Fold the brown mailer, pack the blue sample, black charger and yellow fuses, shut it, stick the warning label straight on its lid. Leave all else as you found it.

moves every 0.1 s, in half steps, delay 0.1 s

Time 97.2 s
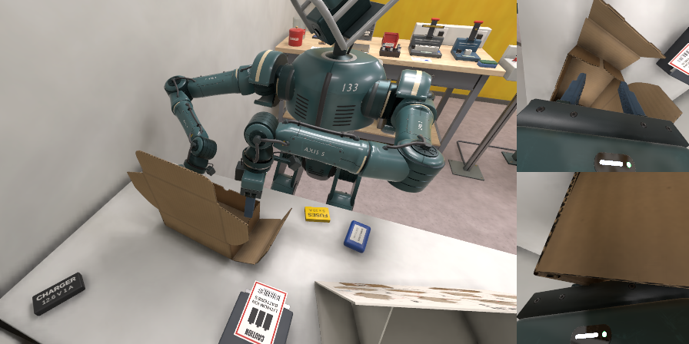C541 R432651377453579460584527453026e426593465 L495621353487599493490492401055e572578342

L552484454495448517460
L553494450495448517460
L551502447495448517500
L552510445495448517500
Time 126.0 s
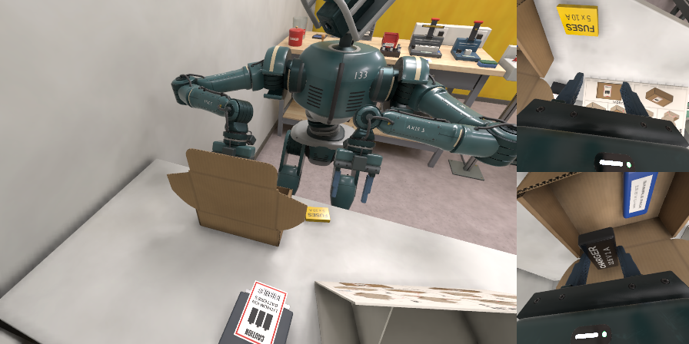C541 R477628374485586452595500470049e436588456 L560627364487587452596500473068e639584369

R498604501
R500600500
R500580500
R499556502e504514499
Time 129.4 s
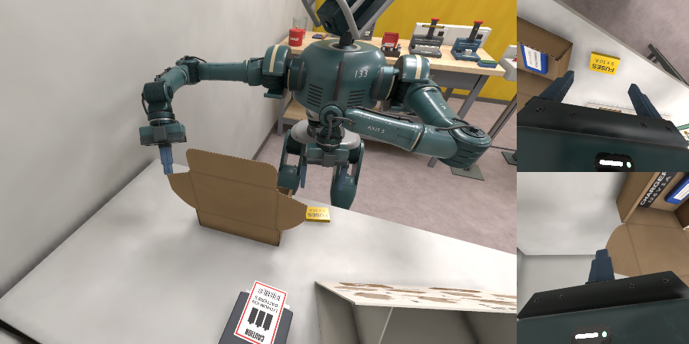C541 R435613374513577438598499519000e433582483 L545632380498597474600500492099e616584368

hold
R500500500500500500500
hold
R500502500
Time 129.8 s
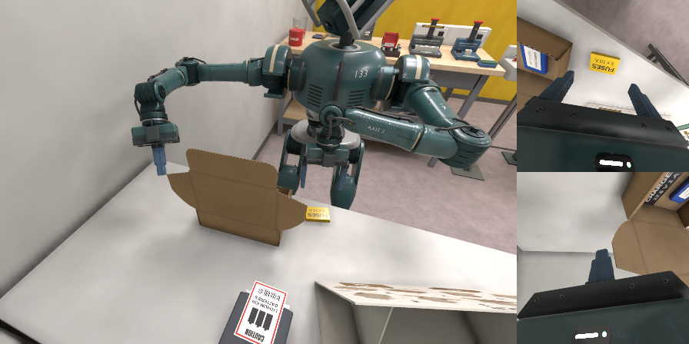C541 R433612373514577437598500521000e433582481 L545632380498597474600500492099e616584368

hold
hold
hold
R500502500
hold
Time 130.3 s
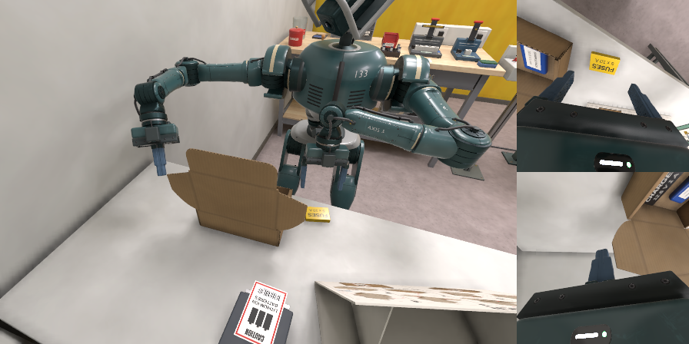C541 R433613373514577437598500521000e433582481 L545632380498597474600500492099e616584367

hold
hold
L501538490500498500500
L500578477
R500500500 L501596471500498500500
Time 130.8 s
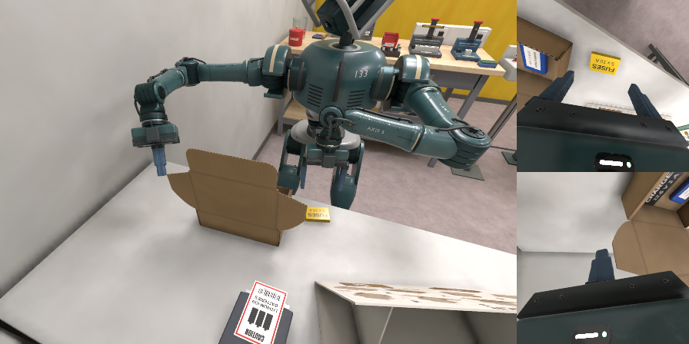C541 R433613373514577437598500521000e433582481 L545635380498597474600500492099e616586368

L500590475500498500500
L499570481
L499546487
L500520494
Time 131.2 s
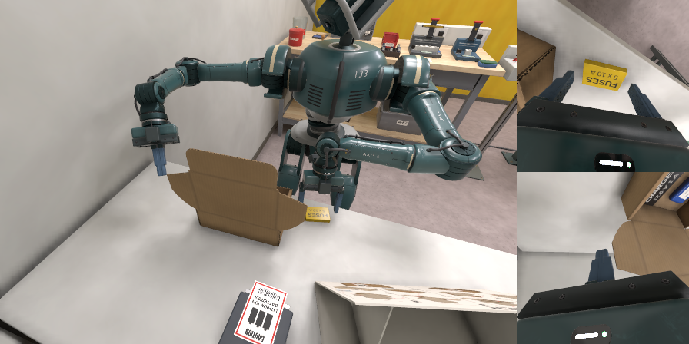C541 R433613373514577437598500521000e433582481 L545653375499597474600500493099e618596369

L501506498
hold
L499500502500500500460
hold
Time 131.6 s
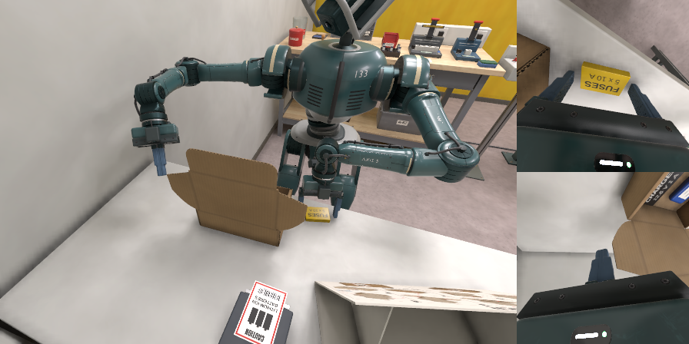C541 R433613373514577437598500521000e433582481 L545656374498597474600500493099e618597369

hold
L500500500
hold
hold
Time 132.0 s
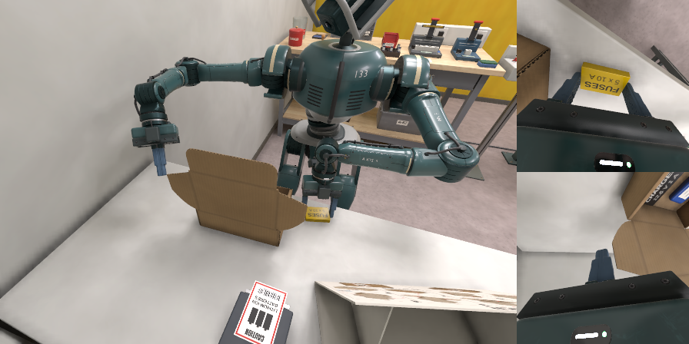C541 R433613373514577437598500521000e433582481 L545656374498597474600500493074e618597369

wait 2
L499454502e498468493
L498408506
L496388509
L485398510
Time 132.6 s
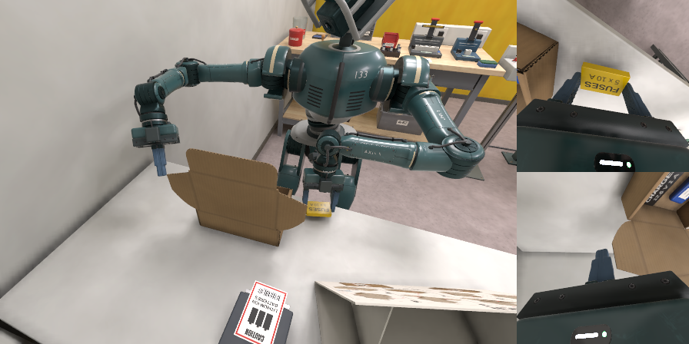C541 R433613373514577437598500521000e433583481 L545647374498597474600500493074e618591368

L453422506500506500500
L419448499500514500500
L401472492500518500500
L393488488500520500500e416484519
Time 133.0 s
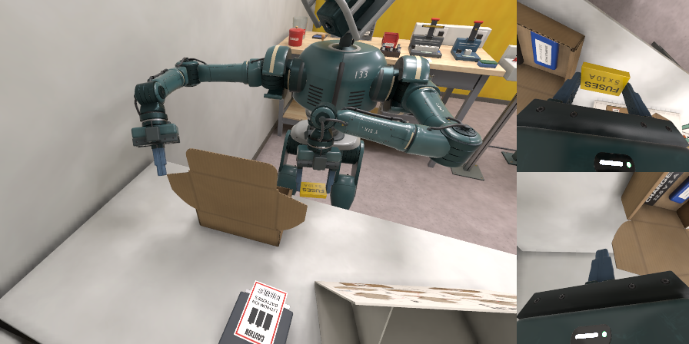C541 R433613373514577437598500521000e433583481 L535629375497597474599500489074e608583368

L391496488499520502500e412488527
L389498489499520502500e413492533
L390498487499516502500e410492542
L398498488498512501500
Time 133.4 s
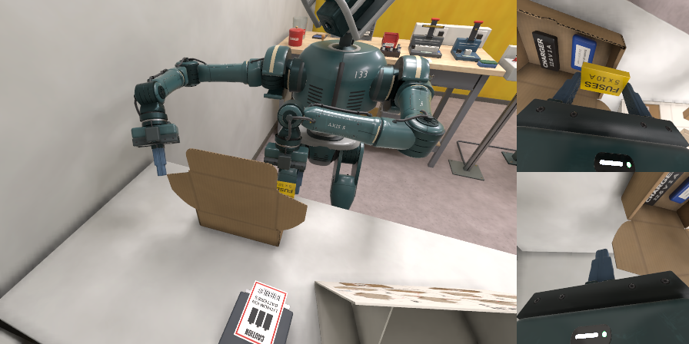C541 R433613373514577437598500521000e433582481 L512628373494597476597499475074e589580374

L436500491
L478500496
hold
hold
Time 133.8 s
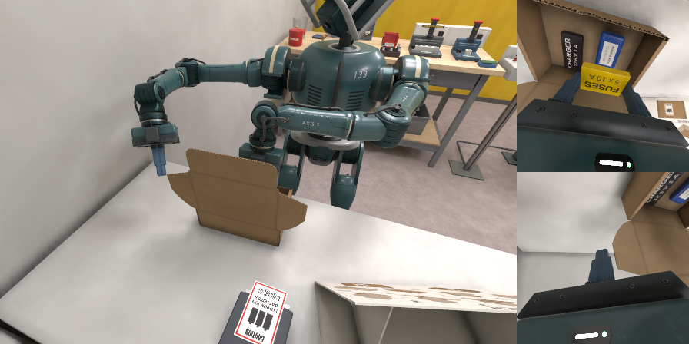C541 R433613373514577437598500521000e433583481 L498627372493597475595499470074e577579381

hold
hold
L502538501
L504574501
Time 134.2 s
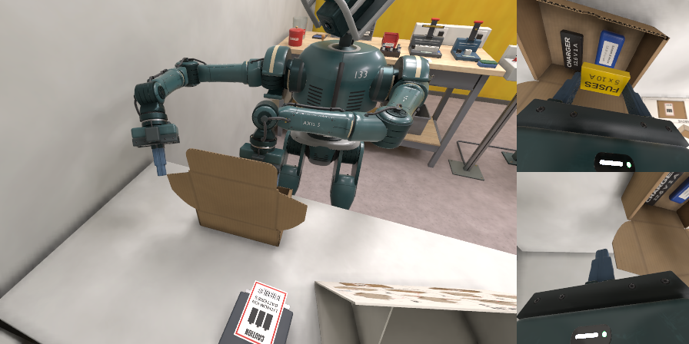C541 R433613373514577437598500521000e433583481 L498627371492597475595500470074e577579381

L504590499
L502584499
L500564500
L499540502e499512502
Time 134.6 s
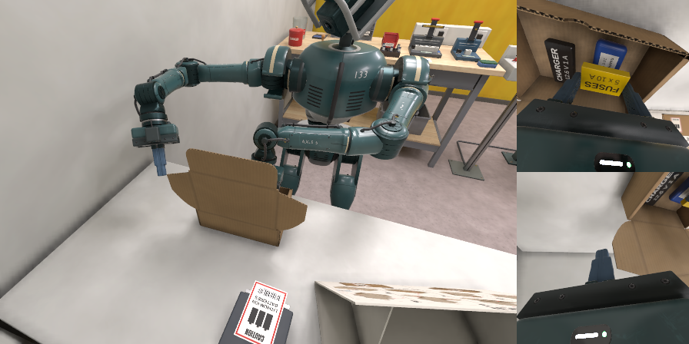C541 R433613373514577437598500521000e433583481 L499644371493597475595500470074e578589381

L500520500e502504501
L500506500500498500511e498502501
L500500500
hold
